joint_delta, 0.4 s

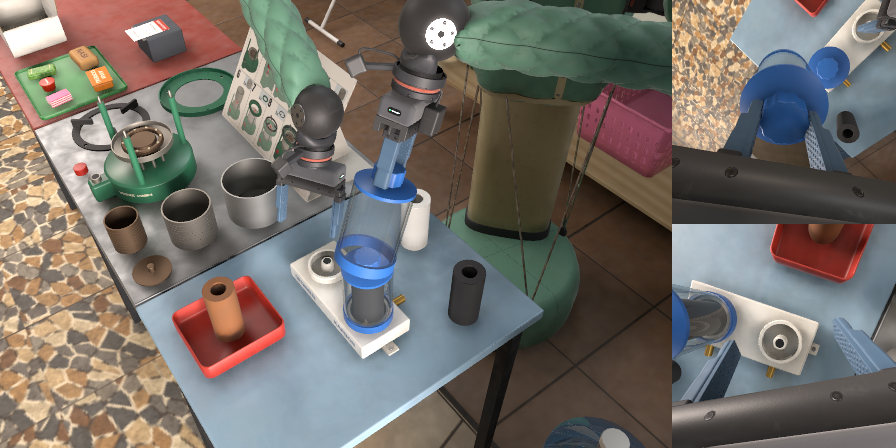R joints -41 132 26 115 -89 48 64, 765 -377 179, 33 -5 -94, -15 -99 0, 96. L joints 103 9 -81 79 -93 86 148, 857 -206 411, 31 -19 -93, -92 20 -34, 43. Torso joints 666. Base. Camera 1513 -63 1002, -66 -23 -72, -28 96 -5

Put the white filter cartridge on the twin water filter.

R526518505609464497574506 L500500500500499499500488 B500500500
